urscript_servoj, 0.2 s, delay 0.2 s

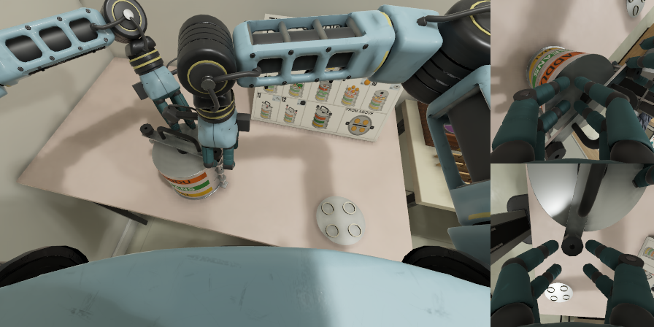R joints 96 11 -89 108 -84 90 -77, 335 45 195, 0 0 -100, 99 -11 0, 33, tips 19 -25 131, 19 25 131, -19 23 131, -19 -23 131. L joints 93 47 -97 93 -57 89 -99, 420 149 175, -42 -32 -85, -68 -51 52, 5, tips 19 10 131, 19 -11 131, -19 -10 131, -19 10 131. Torso joints 676. Base. Head 0 63. Camera 116 1 576, 45 0 -89, 0 -100 0
servoj([1.6741, 0.1894, -1.5561, 1.8826, -1.4639, 1.5753, -1.3366]) # right
rq_move(179) # right
set_thumb([0.019, -0.025, 0.131]) # right
set_index([0.019, 0.025, 0.131]) # right
set_middle([-0.019, 0.023, 0.131]) # right
set_ring([-0.019, -0.023, 0.131]) # right
servoj([1.6200, 0.8151, -1.6951, 1.6197, -0.9986, 1.5559, -1.7263]) # left
rq_move(244) # left
set_thumb([0.019, 0.010, 0.131]) # left
set_index([0.019, -0.011, 0.131]) # left
set_middle([-0.019, -0.010, 0.131]) # left
set_ring([-0.019, 0.010, 0.131]) # left
set_torso([0.676])
set_base([0.000, 0.000, 0.0000])
set_head([0.0000, 1.0981])

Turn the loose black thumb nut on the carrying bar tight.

servoj([1.6467, 0.1755, -1.5377, 1.8262, -1.4875, 1.6004, -2.1363]) # right
rq_move(209) # right
set_thumb([0.019, -0.018, 0.131]) # right
set_index([0.019, 0.018, 0.131]) # right
set_middle([-0.019, 0.015, 0.130]) # right
set_ring([-0.019, -0.016, 0.130]) # right
servoj([1.6138, 0.8166, -1.6984, 1.6214, -1.0022, 1.5481, -1.7277]) # left
rq_move(230) # left
set_thumb([0.019, 0.010, 0.132]) # left
set_index([0.019, -0.017, 0.133]) # left
set_middle([-0.019, -0.021, 0.135]) # left
set_base([0.000, 0.000, 0.0001])
set_head([-0.0014, 1.0955])
